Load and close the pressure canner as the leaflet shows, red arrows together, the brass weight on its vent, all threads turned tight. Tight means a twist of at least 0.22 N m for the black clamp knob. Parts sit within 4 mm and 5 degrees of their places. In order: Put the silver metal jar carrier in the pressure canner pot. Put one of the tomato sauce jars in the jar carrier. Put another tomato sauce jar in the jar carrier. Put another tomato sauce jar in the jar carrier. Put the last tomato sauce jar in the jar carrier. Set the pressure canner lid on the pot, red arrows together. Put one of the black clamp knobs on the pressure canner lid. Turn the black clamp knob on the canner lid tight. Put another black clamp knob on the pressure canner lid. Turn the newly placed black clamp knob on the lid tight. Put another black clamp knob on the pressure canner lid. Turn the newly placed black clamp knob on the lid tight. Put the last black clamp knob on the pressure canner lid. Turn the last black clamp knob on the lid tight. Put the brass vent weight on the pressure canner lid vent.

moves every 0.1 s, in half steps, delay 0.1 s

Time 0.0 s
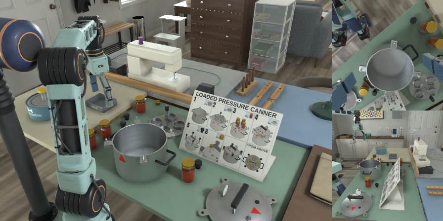C532 R435638491500600501447500585138e439567403

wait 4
Re512500500
hold
hold
hold
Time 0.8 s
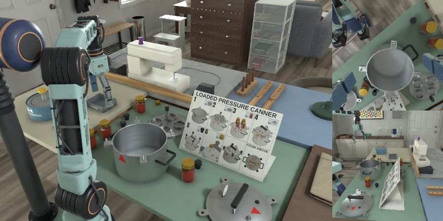C532 R436638491500600501448500585138e441567403

hold
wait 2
B501503503
B502508508
B503513512
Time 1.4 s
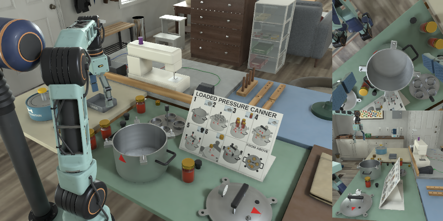C532 R435638491500600501447499585138e441567403

B504518516
B505522520
B506525524
B507529527
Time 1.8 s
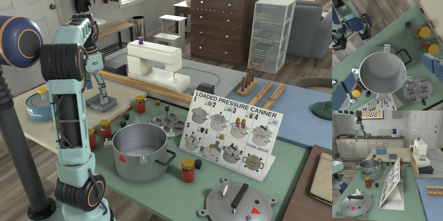C532 R427638499500600501443499582138e437567411

B507532530
B507534532
B508536534
B509537534
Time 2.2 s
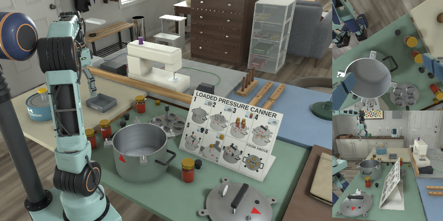C532 R412638511500600501436499577138e430567424

B508537535
B508538536
B508537535
B508536533
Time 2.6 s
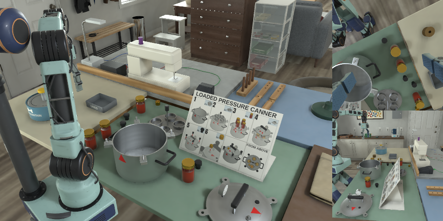C532 R393638524500600501428500570138e420567439

B508533531
B507531530
B506529527
B506526524
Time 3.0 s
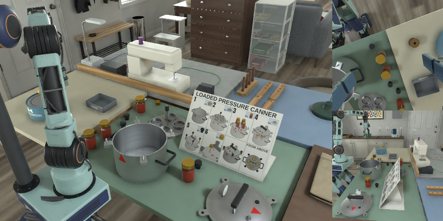C532 R374638534500600501422500562138e409567452

B505521520
B504517516
B503512512
B502508508
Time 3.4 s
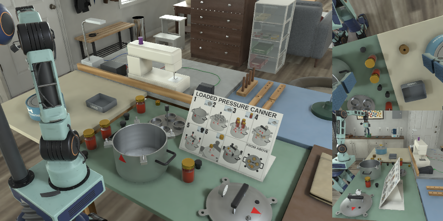C532 R361638539500600501418500557138e401567460

hold
hold
hold
hold
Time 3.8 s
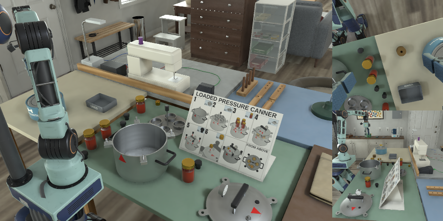C532 R358638540500600501417500556138e399567462

hold
R515502505
R534506510500500500460
R557516518500500500460
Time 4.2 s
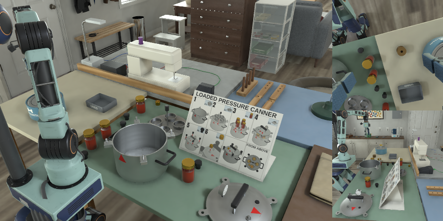C532 R360638540500600501417500556138e400567461

R576526523500498500460
R590532526500498500460
R595534528500498500460
R595536528500498500460
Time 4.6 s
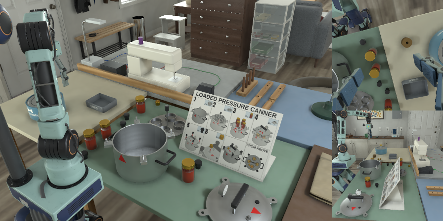C532 R375643545500600501417499555104e402566461

R593538529500498500461
R593536529
R595538528501498497500
R593540529502498499500
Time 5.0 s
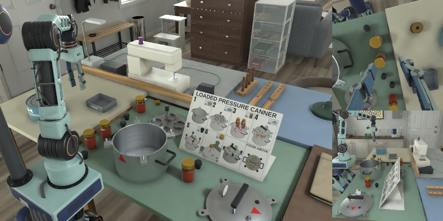C532 R396651551499600500416499554050e405567464

R594540531502498499500
R593538529
R593540529499498498500
R593540529500496500500
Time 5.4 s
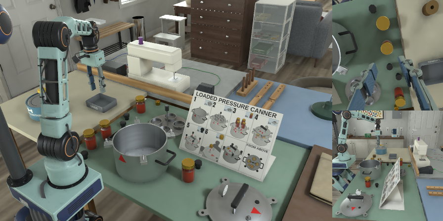C532 R417660557499600501415499553050e411569471

R596542530502496499500
R594540526
R593538529502498499500
R594536531
